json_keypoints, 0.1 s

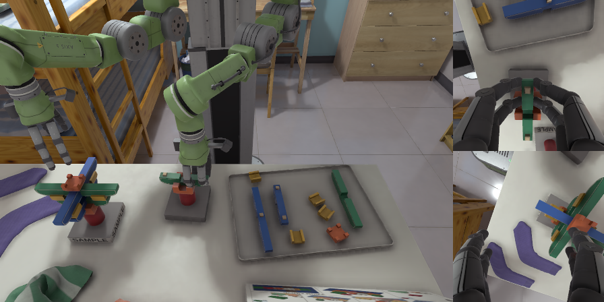R 448 -456 226, 0 1 -100, 92 39 0, 126, tips 18 -74 147, 18 74 147, -18 74 147, -18 -74 147. L 507 -100 128, -1 2 -100, 98 -18 -2, 13, tips 19 12 146, 18 -16 146, -18 -15 146, -18 13 145. Base. Camera 1000 -44 688, -73 3 -69, 6 100 -3
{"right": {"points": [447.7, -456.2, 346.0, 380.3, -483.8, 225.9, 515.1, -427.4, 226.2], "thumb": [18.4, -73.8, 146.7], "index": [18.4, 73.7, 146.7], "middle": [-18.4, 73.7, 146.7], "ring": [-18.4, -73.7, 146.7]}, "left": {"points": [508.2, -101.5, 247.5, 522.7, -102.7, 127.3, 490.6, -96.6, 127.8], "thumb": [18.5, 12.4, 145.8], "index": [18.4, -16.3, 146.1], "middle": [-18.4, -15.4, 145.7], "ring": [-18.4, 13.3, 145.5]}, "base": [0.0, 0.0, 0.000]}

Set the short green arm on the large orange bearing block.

{"right": {"points": [447.7, -456.2, 346.1, 380.3, -483.8, 225.9, 515.1, -427.5, 226.2], "index": [18.4, 73.6, 146.7], "middle": [-18.4, 73.6, 146.7]}, "left": {"points": [508.5, -102.0, 247.7, 516.9, -101.6, 127.5, 497.2, -98.0, 127.8], "thumb": [18.5, 11.4, 145.8], "index": [18.4, -15.3, 146.1], "middle": [-18.4, -14.4, 145.7], "ring": [-18.4, 12.3, 145.5]}}
